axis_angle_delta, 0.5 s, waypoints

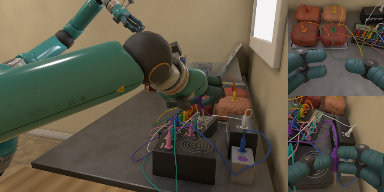R 677 -268 203, 58 67 -47, 81 -44 39, 5, tips 0 -13 129, 12 9 130, -12 10 131. L 596 293 348, 66 -35 -66, -48 -88 0, 22, tips 0 20 130, 12 -20 131, -12 -19 130. Base. Camera 502 -750 346, 10 96 -26, 99 -11 -1

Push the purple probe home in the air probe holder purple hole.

right position: 8.8 -1.0 -3.0; rotation: 0.77 0.07 -0.63 26.3; gripper: 0.0; thumb: 0.0 2.0 -1.4; index: 0.0 -1.5 -1.0; middle: 0.0 -1.7 -1.1
left position: 0.0 0.0 0.0; gripper: 2.2; thumb: 0.0 0.0 0.0; index: 0.0 0.0 -0.1; middle: 0.0 0.0 0.0
base: 0.0 0.0 0.0
